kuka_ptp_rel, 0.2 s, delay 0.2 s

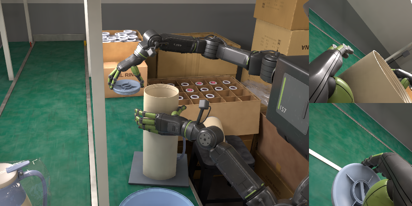R joints 88 69 -76 83 -103 65 -162, 568 -444 942, 2 2 -100, 100 -3 2, 96, tips 15 -19 119, 21 108 123, 4 111 124, -12 107 122, -28 102 103. L joints 35 6 -48 103 -164 31 -75, 487 -178 967, 4 -100 -1, -100 -4 1, 96, tips 15 36 106, 21 -130 107, 4 -131 108, -13 -131 105, -30 -123 86. Torso joints 319. Camera 723 752 1449, -20 -88 -43, -98 21 3

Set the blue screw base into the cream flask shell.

R: PTP_REL {A1 3.57, A2 -1.90, A3 2.45, A4 0.90, A5 3.38, A6 5.33, A7 -2.65}
L: SET_thumb({thumb_x -1.2, thumb_y 0.2, thumb_z -0.1})
